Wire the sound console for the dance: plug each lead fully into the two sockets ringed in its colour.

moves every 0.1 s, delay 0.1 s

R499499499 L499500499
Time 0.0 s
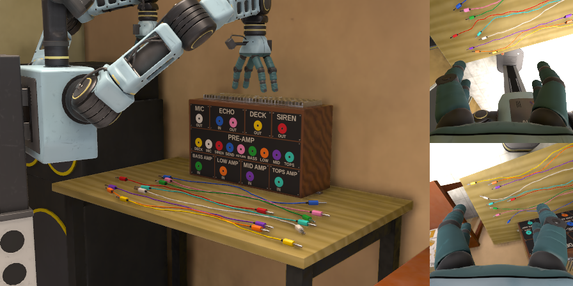C510 R529528631500600500446500584112t519434631i519566631m481566631r481434631e488489568 L450516692500600500554500416112t519566631i519434631m481434631r481566631e379480712

R499497499 L499497499
R499491500e501492502 L499491499e501492500
R498482500e501483502 L499482500e501483500
R498473500e500475502 L498473500e501475500
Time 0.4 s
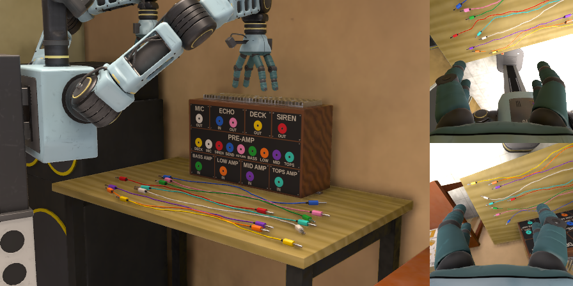C510 R529527631500600500446500584112t519434631i519566631m481566631r481434631e488489568 L451514692500600500554500416112t519566631i519434631m481434631r481566631e379479712

R498467499e499472503 L498467500e502472499
R499468499e500473503 L498468499e502472499
R499471499e500473502 L499471499e502473499
R499474499e501474502 L499474499e501474500
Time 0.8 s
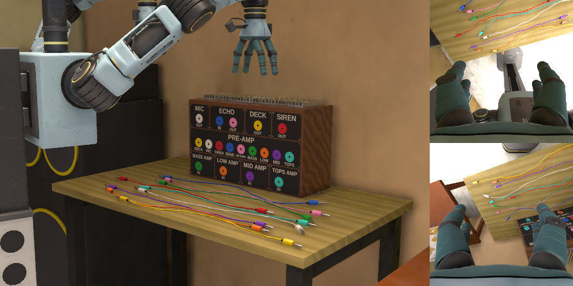C510 R529516631500600500446500584112t519434631i519566631m481566631r481434631e488480569 L450504692500600500554500416112t519566631i519434631m481434631r481566631e379470711

R499473500e501474502 L499474500e501474500
R499474500e501474501 L499474500e501474501
R499479500e502475500 L499479500e501474502
R498487499 L499487499
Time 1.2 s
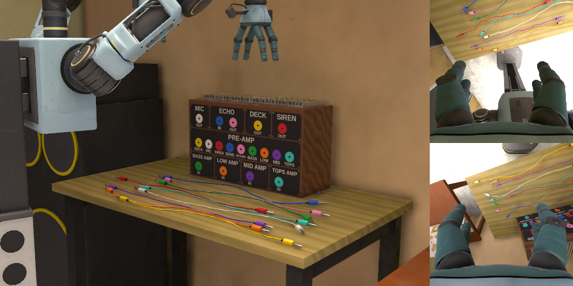C510 R529507631500600500446500584112t519434631i519566631m481566631r481434631e488471569 L450495692500600500554500416112t519566631i519434631m481434631r481566631e379461711

hold
hold
hold
R499499500
hold
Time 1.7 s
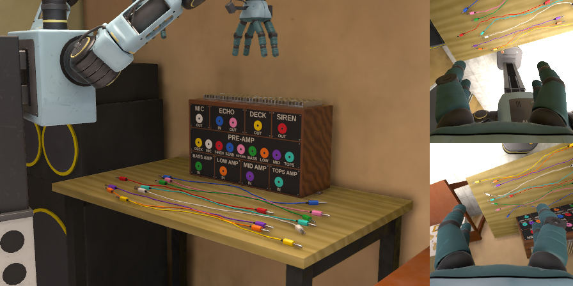C510 R529505631500600500446500584112t519434631i519566631m481566631r481434631e488466568 L451493692500600500554500416112t519566631i519434631m481434631r481566631e379457712

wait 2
L501502498498501499500
L505508495495503497500
L511515491491505495500e503507508
L517521487486508493500e504510511
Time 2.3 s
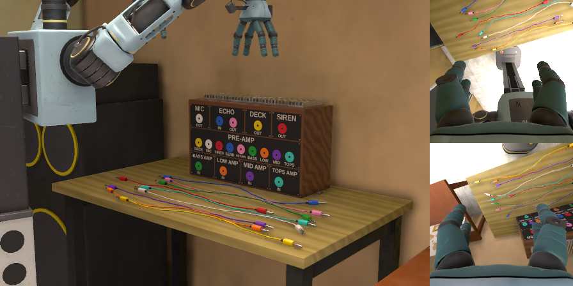C510 R529505631500600500446500584112t519434631i519566631m481566631r481434631e488466568 L451493691500600499553499415112t519566631i519434631m481434631r481566631e379458712

L523526482481509490500e504513514
L528529477476510486500e504518518
L532531474472509482500e503523522
L535531472470507478500e502528524
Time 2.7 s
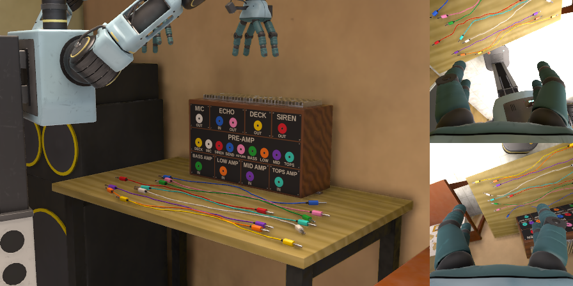C510 R529505631500600500446500584112t519434631i519566631m481566631r481434631e488466568 L457501686508598482545480413112t519566631i519434631m481434631r481566631e380461717

L538529472468503475500e501532526
L540526475467498472500e499536526
L541523483466492470500e496539526
L541522495468484470500e493543525
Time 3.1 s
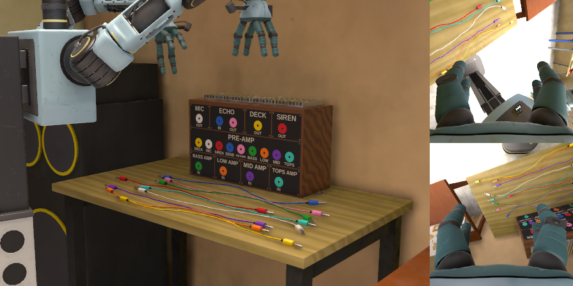C510 R529505631500600500446500584112t519434631i519566631m481566631r481434631e488466568 L472512675531578445526437426112t519566631i519434631m481434631r481566631e381471725

L539524511472475471500e490545523
L535530528477466474500e486546521
L527541545484459479500e484546518
L516554557491453487500e482543515
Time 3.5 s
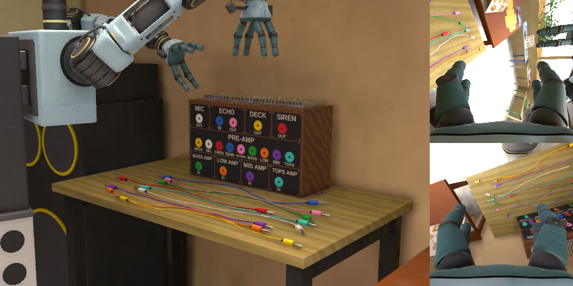C510 R529505631500600500446500584112t519434631i519566631m481566631r481434631e488466568 L486518675561545435514413454112t519566631i519434631m481434631r481566631e378485732

L504565563498450496500e488537510
L492575562506451505500e497529506
L481579557513454513500e507521503
L470580550519458520500e517515501
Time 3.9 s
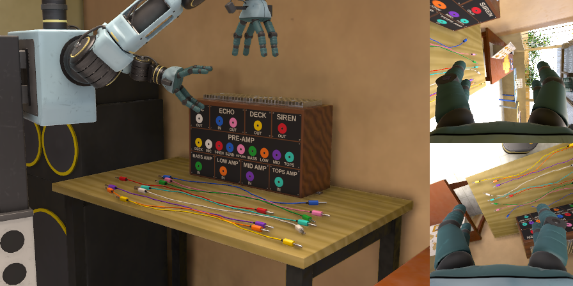C510 R529505631500600500446500584112t519434631i519566631m481566631r481434631e488466568 L492536694592528472520406472112t519566631i519434631m481434631r481566631e373498736

L457578544523462526500e521513500
L445571538525467530500e523510499
L434562532526471533500e523512498
L429550527526476534500e521511498
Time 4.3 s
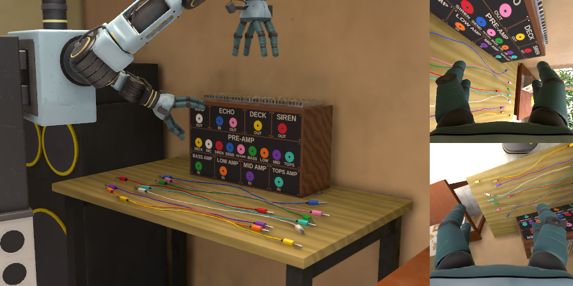C510 R529505631500600500446500584112t519434631i519566631m481566631r481434631e488466568 L479566714581551529558424471112t519566631i519434631m481434631r481566631e378503737

L427539522525480535500e521509497
L430527517524484534500e521509496
L436517513522487531500e517510497
L444509509519490527500
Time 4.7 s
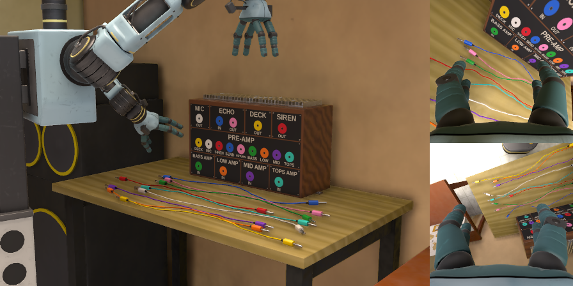C510 R529505631500600500446500584112t519434631i519566631m481566631r481434631e488466568 L458580722552563559585456472112t519566631i519434631m481434631r481566631e384507736

L454504506516492523500
L464500504512494518500
L475499502509496513500
L486499501505498508500
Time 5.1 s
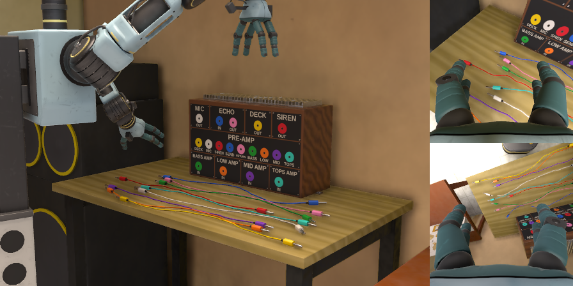C510 R529505631500600500446500584112t519434631i519566631m481566631r481434631e488466568 L438583726523559577597492477112t519566631i519434631m481434631r481566631e387509735

L494499500
hold
hold
hold
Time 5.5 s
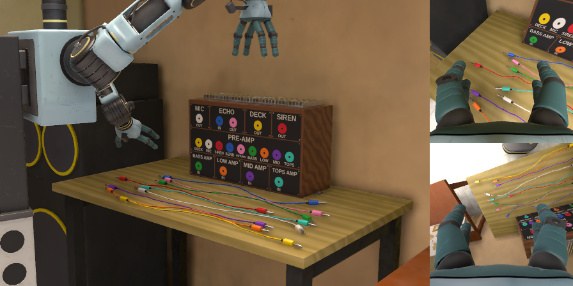C510 R529505631500600500446500584112t519434631i519566631m481566631r481434631e488466568 L435583726518558580598500478112t519566631i519434631m481434631r481566631e389509735

hold
L499499499
hold
L498499499
hold
L499499499
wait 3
R497502503502497501500
R495506509506492502500
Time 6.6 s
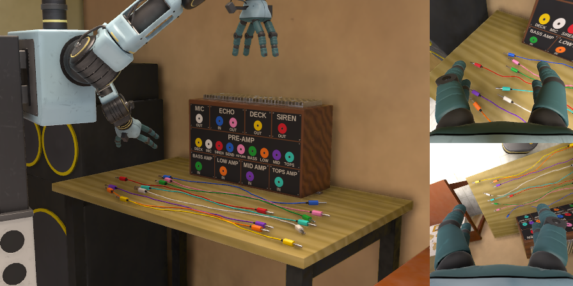C510 R529505631500600500446500584112t519434631i519566631m481566631r481434631e488466568 L434583726518558580598500478112t519566631i519434631m481434631r481566631e389509735

R491511517511486504500e504505498
R488515526516480506500e504506497
R483518534522474507500e506507496
R479518542528470507500e508511494
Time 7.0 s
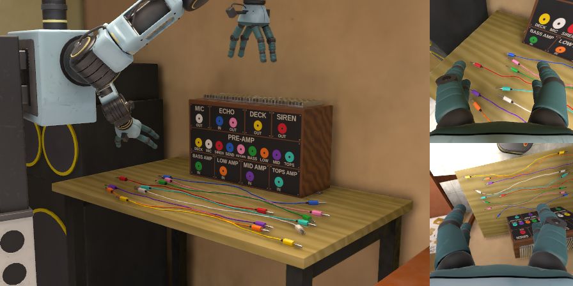C510 R527508636495599510435489575112t519434631i519566631m481566631r481434631e489468567 L434583726518558580598500478112t519566631i519434631m481434631r481566631e389509735

R474516548535468506500e509514491
R472511552541468504500e510516490
R471505554547470501500e511518488
R475498553551475497500e511519486
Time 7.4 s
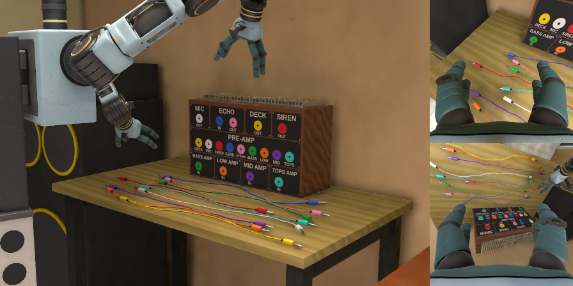C510 R520514650481592535417466545112t519434631i519566631m481566631r481434631e492471565 L434583726518558580598500478112t519566631i519434631m481434631r481566631e389509735

R482492550554483493500e511522484
R494489544553493489500e510523483
R508492535549505485500e509524482
R522501524541515480500e509526482
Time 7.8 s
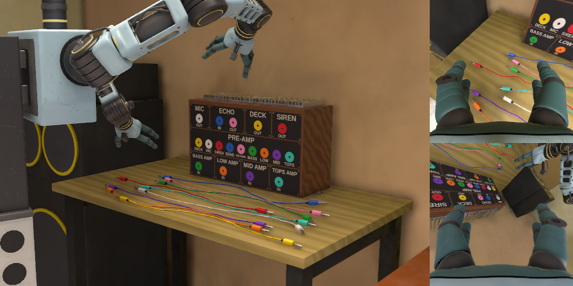C510 R512512672468555577409459492112t519434631i519566631m481566631r481434631e495478560 L434583726518558580598500478112t519566631i519434631m481434631r481566631e389509735

R534519511529524475500e508527482
R541541498513529470500e507527484
R540567484495531465500e506525487
R533589470477528460500e506524492
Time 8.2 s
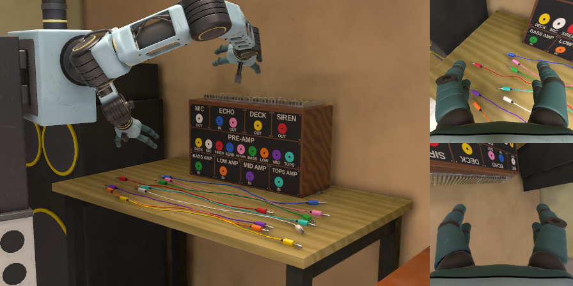C510 R522515678498525597401487501112t519434631i519566631m481566631r481434631e498486554 L434583726518558580598500478112t519566631i519434631m481434631r481566631e389509735

R521603456461522456500e506522496
R508609443448513454500e506521501
R496604433438504455500e506520506
R487592426433496458500e506520509
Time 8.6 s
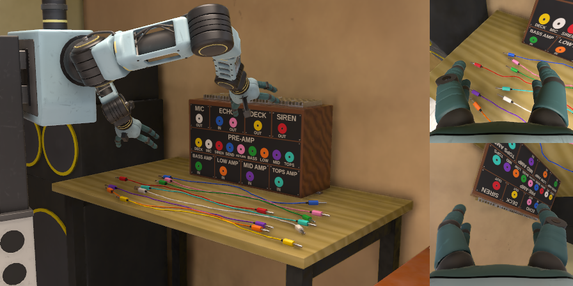C510 R532548666540546579411540522112t519434631i519566631m481566631r481434631e500494552 L434583726518558580598500478112t519566631i519434631m481434631r481566631e389509735

R481576423430490463500e506520511
R476559422430486469500e506518509
R474543423432485474500e505518510 Le500502500
R473529427436484480500e504516508
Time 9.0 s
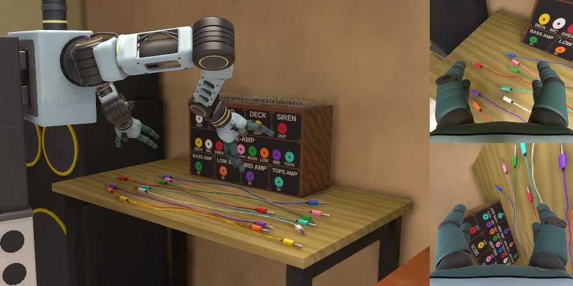C510 R529574644562566543437574477112t519434631i519566631m481566631r481434631e501501554 L434583726518558580598500478112t519566631i519434631m481434631r481566631e389509735

R473518434441485484500e503517510
R475509442446486489500e503514507
R478502451453488492500e502512508
R481498459460490494500e502510506
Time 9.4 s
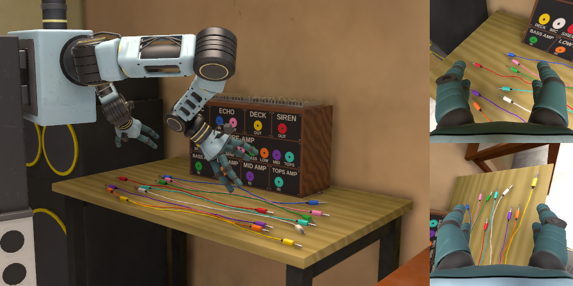C510 R520584617575566502465542416112t519434631i519566631m481566631r481434631e502506556 L434583726518558580598500478112t519566631i519434631m481434631r481566631e388510735

R484497468468492496500e501510505
R488496477476494497500e502508503
R492497485485496498500
hold
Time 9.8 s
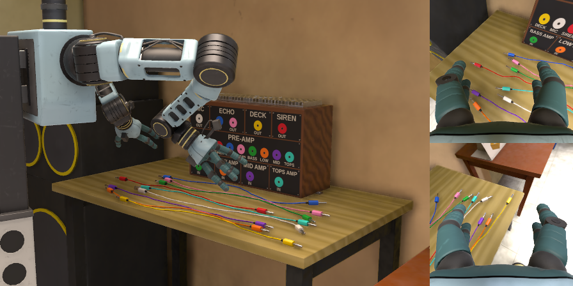C510 R514583604579559485477506403112t519434631i519566631m481566631r481434631e503509557 L434583726518558580598500478112t519566631i519434631m481434631r481566631e388510735

R498499497
hold
hold
hold
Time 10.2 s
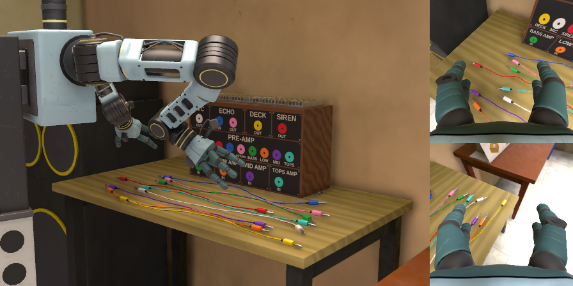C510 R514583602580557483479500402112t519434631i519566631m481566631r481434631e503510557 L434583726518558580598500478112t519566631i519434631m481434631r481566631e388510735

hold
R498499499
hold
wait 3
B506500507
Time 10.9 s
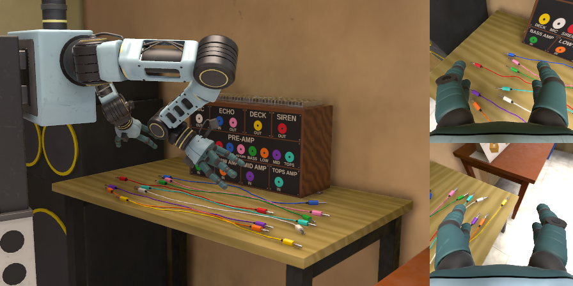C510 R513583602580557483479500402112t519434631i519566631m481566631r481434631e503510557 L434583726518558580598500478112t519566631i519434631m481434631r481566631e388510735

B517500518
R501500501 B530501530
B540501540
B547502547
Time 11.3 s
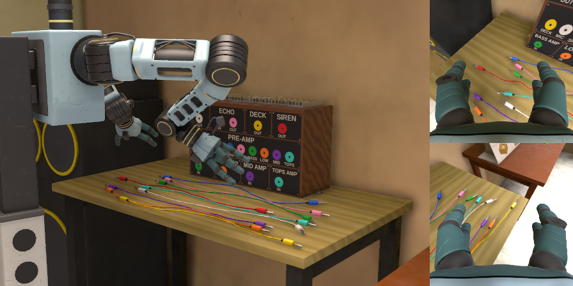C510 R518582611581557487483501401112t519434631i519566631m481566631r481434631e510510566 L433582731514557581599500483112t519566631i519434631m481434631r481566631e388510739

B550502550
B549503550
B544502546
B537502538
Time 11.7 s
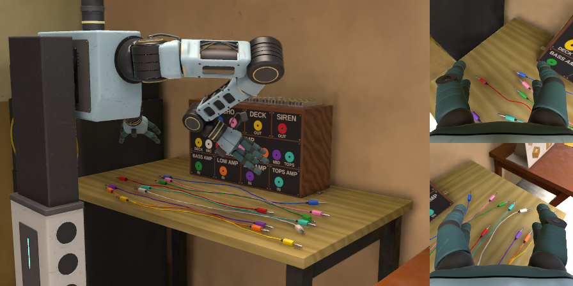C510 R536583647582558500499500400112t519434631i519566631m481566631r481434631e532510596 L433583752501558582600500499112t519566631i519434631m481434631r481566631e386510749

B527501527
B515500515
hold
hold
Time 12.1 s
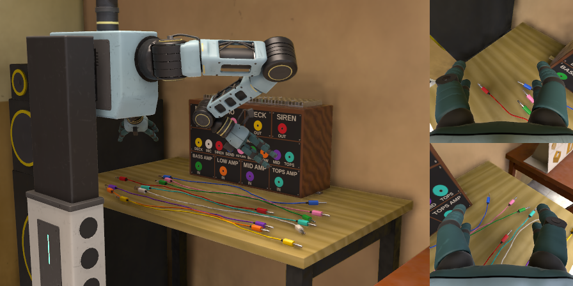C510 R541583663582558505506500400112t519434631i519566631m481566631r481434631e542510616 L431583761495558581600500506112t519566631i519434631m481434631r481566631e383510756

hold
hold
R501501502499500500500
hold
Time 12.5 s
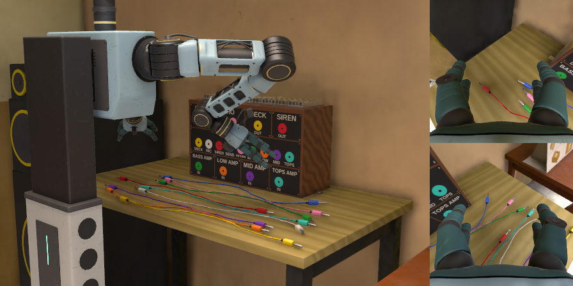C510 R540582661582557505506501400112t519434631i519566631m481566631r481434631e542510615 L430582759495557582600500506112t519566631i519434631m481434631r481566631e384510756

hold
hold
R507504502t500506500i500494500m500494500r500506500 L503502500500497500500t500494500i500506500m500506500r500494500
R517509508500501500500t500512500i500488500m500488500r500512500 L508506502499492500500t500488500i500512500m500512500r500488500
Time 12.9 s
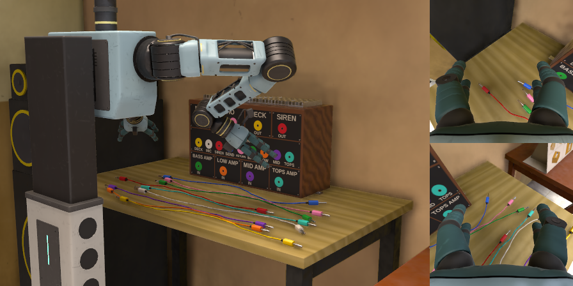C510 R540583662582557505506500400112t519434631i519566631m481566631r481434631e542510616 L430583760495558582600500506112t519566631i519434631m481434631r481566631e384510756

R532518516t500512500i500488500r500512500 L516512505498486500500t500488500i500512500m500512500r500488500
R544524522500502500500t500511500i500489500m500489500r500511500e499522493 L522516506497481499500t500489500i500511500m500511500r500489500
R552529525501502500500t500511500i500489500m500489500r500511500e499526495 L525519507497478499500t500489500i500511500m500511500r500489500
R556531524501502500500t500511500i500489500m500489500r500511500e498522503 L526520506496476498500t500489500i500511500m500511500r500489500
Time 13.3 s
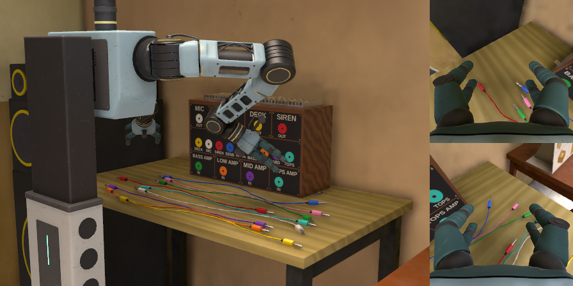C510 R549588667582557504505499400090t519447631i519553631m481554631r481447631e542512616 L434586761484559579598500519090t519553631i519446631m481446631r481554631e391513755

R555532524501502500500t500511500i500489500m500489500r500511500e497516513 L526520506496476498500t500489500i500511500m500511500r500489500
R552531524t500511500i500489500m500489500r500511500e495516521 L525520506496476498500t500489500i500511500m500511500r500489500
R545534522501501500500t500511500i500489500m500489500r500511500 L525521507497476498500t500489500i500511500m500511500r500489500
R537535518501501500500t500512500i500489500m500489500r500511500 L525521506497476497500t500488500i500511500m500511500r500489500
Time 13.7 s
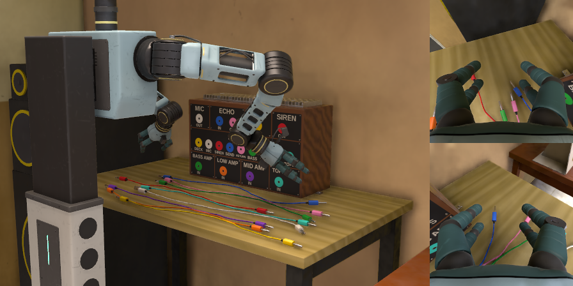C510 R570600677582557501501499400060t519463631i519539632m481540632r481460632e541519619 L444594764461563567587500550061t519537631i519460631m481460631r481540631e403520753

R526531512t500512500i500489500m500489500r500511500 L524521506497476497500t500488500i500512500m500512500r500488500
R516524508t500512500i500488500m500488500r500512500 L522521506497476496500t500488500i500512500m500512500r500488500
R508514504t500506499i500488499m500488499r500512499 L518522505498477496500t500494500i500512500m500512500r500488500
Rt500504499i500494499m500494499r500506499 L514523504498477496500t500496499i500506499m500506499r500494499
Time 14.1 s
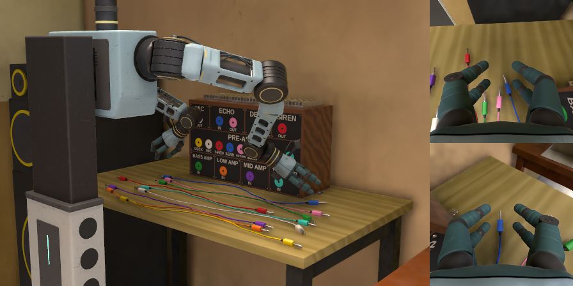C510 R579611681582557500500500400033t519477631i519527632m481527632r481473632e539525626 L452602766445566551569501573033t519523631i519474632m481473632r481526632e414527747

Rm500498499 L510523503499480497500t500496499i500505499m500505499r500495499
Rt500507498i500492497m500492497r500508497 L508521503499484497500t500490497i500513496m500513496r500487496
Rt500501500i500498500m500497500r500502500 L505516502500490498500t500497500i500505499m500505499r500495499
Rt500506498i500488497m500488497r500512497 L503510501t500502501i500499501m500499501r500501501
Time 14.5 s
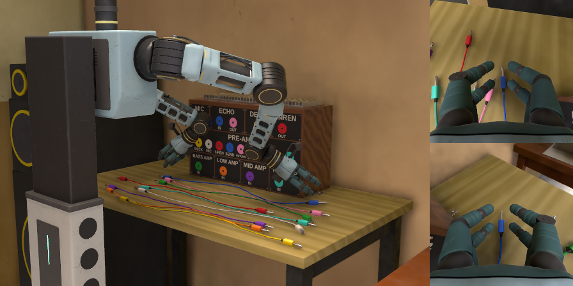C510 R580612681582557501500500400021t519482630i519519630m481520630r481481630e538526626 L456610767437569536550500587016t519516630i519484630m481484630r481516630e423534739

Rt500498501i500502501m500502501r500498501 L501505500500499499500
R499499500m500503501
Rt500496502i500505502m500505502r500495502
Rt500498501 Lt500501500i500499500m500499500r500501500
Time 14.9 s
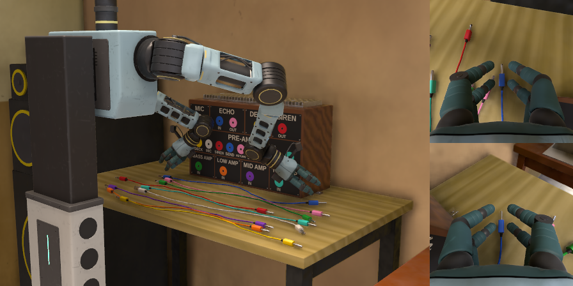C510 R580612681582557501500500400021t519481631i519518630m481519630r481481630e538526626 L457612767437569535548500588023t519519631i519481631m481481631r481519631e425537736

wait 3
L498499500
hold
hold
L498499500
hold
hold
R499504500 L500505500
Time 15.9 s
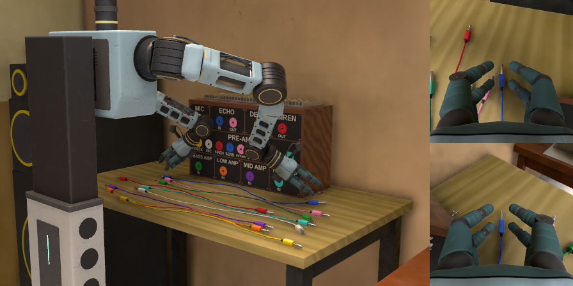C510 R580612681582557501500500400024t519480631i519520631m481520631r481480631e538527626 L457612767437569535548500588024t519520631i519480631m481480631r481520631e425536736

R499510500 L502510500
R499517500 L503518499
R500520500 L503521499
R499519500 L499519499
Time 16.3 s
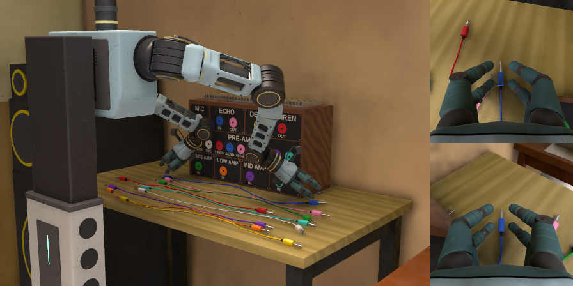C510 R580615682582557500500500400024t519480631i519520631m481520631r481480631e537528627 L458615767437569534548500588024t519520631i519480631m481480631r481520631e427538733

R499513500 L495514500
R498507500 L493507500
R499502499 L493503500
L495500500
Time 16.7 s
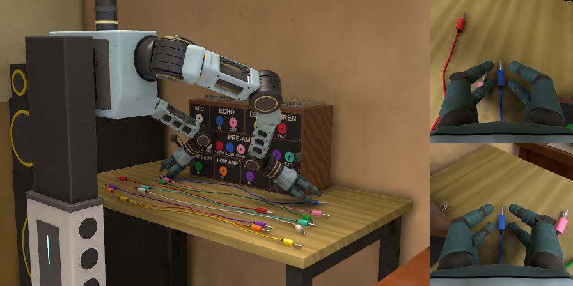C510 R580620682582557500500500400024t519480631i519520631m481520631r481480631e535532629 L457621767437569535548500588024t519520631i519480631m481480631r481520631e429542729

hold
hold
hold
R499500500 L498500499
L498501499
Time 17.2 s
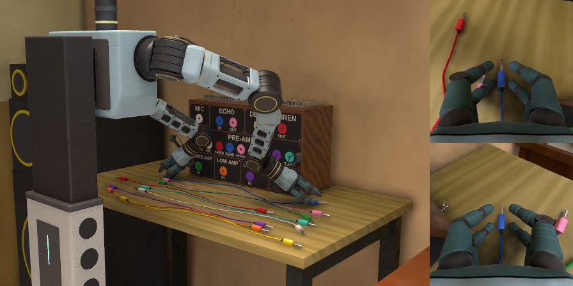C510 R580620681582557501500500400024t519480631i519520631m481520631r481480631e535532629 L456621768437569535548500588024t519520631i519480631m481480631r481520631e428542730

R498501500
hold
hold
Rt500505500i500495500m500495500r500505500 Lt500495500i500505500m500505500r500495500
R498499500 L499500499
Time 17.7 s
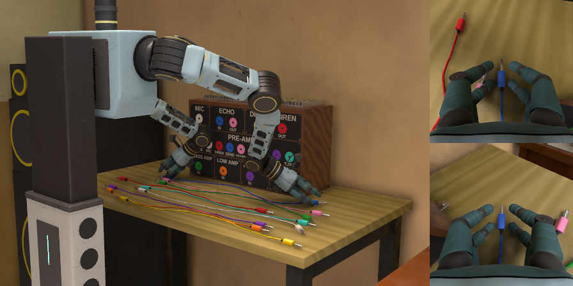C510 R580621681582557501500500400024t519480631i519520631m481520631r481480631e535533630 L456621768437569535548500588024t519520631i519480631m481480631r481520631e429542730

Rt500505500i500495500m500495500r500505500 L500499499t500495500i500505500
R498499500t500505500i500495500m500494500r500505500 Lt500495500i500505500m500505500r500494500
Rt500505500i500495500m500494500r500505500 Lt500495500i500505500m500505500r500494500
Rt500505500i500495500m500494500r500505500 Lt500495500i500505500m500505500r500494500
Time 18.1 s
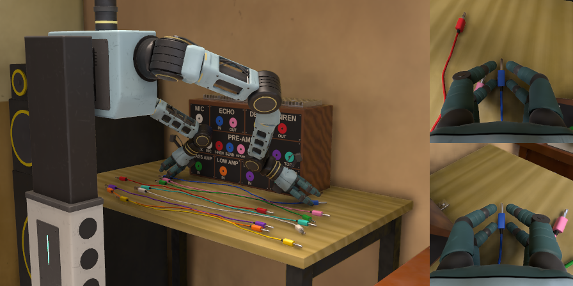C510 R580621681582557500500500400012t519486631i519515631m481516631r481485631e535532630 L457621768437569535548500588013t519514631i519485631m481485631r481516631e429542729

Rt500505500i500495500m500498500r500501500 Lt500495500i500505500m500501500r500497500
R498498500t500505500i500495500m500499499 L498499498t500495500i500505500r500499499
R496495500t500505500i500495500 L500495498t500495500i500505500
R493490500t500496500i500502500m500496499r500503499 L502490497t500503500i500498500m500503499r500497499
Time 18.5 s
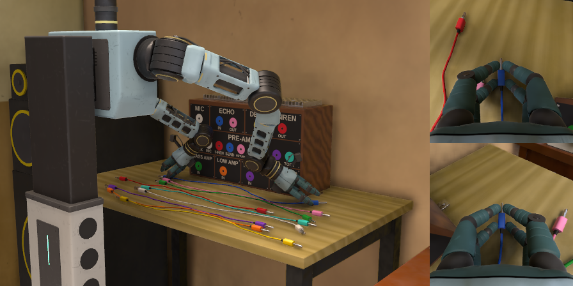C510 R580621681582557501501500400000t519492631i519509631m481514632r481486632e535532629 L457621767437569535548500588001t519508631i519491631m481486632r481514632e429542729

R485482500500499500500 L504483496500502500500r500496499
R476476501499498500500m500495499 L504479495501506499500m500504499
R462472504499495500500r500504499 L500477495501512499500t500502500r500495499
R450470507498492500500i500501500m500495499 L495477497501518498500i500499500m500504499e477479531
